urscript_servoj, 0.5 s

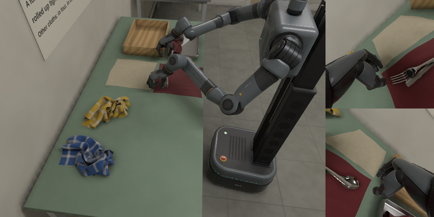R joints 39 45 -50 98 31 -64 51, 649 -150 78, 0 0 -100, 99 10 0, 32, tips 17 22 124, 26 71 125, 6 71 125, -13 40 67. L joints 27 22 -36 93 6 -75 51, 631 120 43, 1 0 -100, -99 -11 -1, 32, tips 17 -23 123, 26 -71 125, 6 -71 125, -13 -40 66. Torso joints 666. Base. Camera 361 1114 963, 16 -66 -73, -97 -24 1
servoj([0.6849, 0.7826, -0.8724, 1.7033, 0.5357, -1.1173, 0.8858]) # right
rq_move(169) # right
set_thumb([0.017, 0.022, 0.124]) # right
set_index([0.026, 0.071, 0.125]) # right
set_middle([0.006, 0.071, 0.125]) # right
set_ring([-0.013, 0.040, 0.067]) # right
servoj([0.4646, 0.3903, -0.6366, 1.6218, 0.1003, -1.3059, 0.8855]) # left
rq_move(170) # left
set_thumb([0.017, -0.023, 0.123]) # left
set_index([0.026, -0.071, 0.125]) # left
set_middle([0.006, -0.071, 0.125]) # left
set_ring([-0.013, -0.040, 0.066]) # left
set_torso([0.666])
set_base([0.000, 0.000, 0.0000])

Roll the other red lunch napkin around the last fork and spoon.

servoj([0.6777, 0.7027, -0.9161, 1.6062, 0.4666, -1.0619, 0.9068]) # right
set_ring([-0.013, 0.040, 0.068]) # right
set_thumb([0.017, -0.022, 0.123]) # left
set_base([0.000, 0.000, -0.0002])
